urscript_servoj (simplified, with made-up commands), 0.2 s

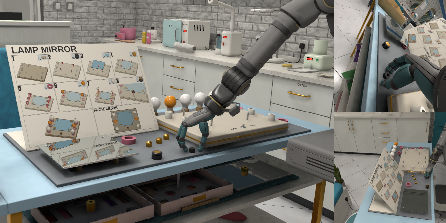R joints -53 28 2 115 -62 1 61, 322 395 861, 0 0 -100, 57 82 0, 27, tips 12 20 105, 20 59 105, 5 59 105. Torso joints 538. Base. Camera -532 1096 1234, 79 -56 -24, -57 -82 4
servoj([-0.9182, 0.4821, 0.0403, 2.0064, -1.0797, 0.0099, 1.0589])
rq_move(169)
set_thumb([0.012, 0.020, 0.105])
set_index([0.020, 0.059, 0.105])
set_middle([0.005, 0.059, 0.105])
set_torso([0.538])
set_base([0.000, 0.000, 0.0000])

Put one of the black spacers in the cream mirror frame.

servoj([-0.9127, 0.4887, 0.0458, 2.0008, -1.0799, 0.0104, 1.0567])
set_index([0.020, 0.059, 0.106])
